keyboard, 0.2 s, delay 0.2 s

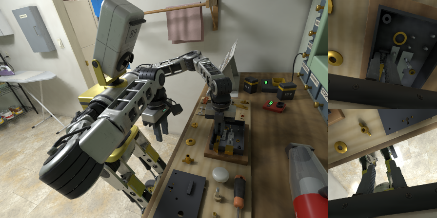R -58 380 453, 0 100 0, -52 0 -86, 30. L 171 482 558, 0 100 0, 92 0 -39, 11. Base. Camera 539, -7 52 85, 99 14 0

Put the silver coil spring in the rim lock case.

L> z15
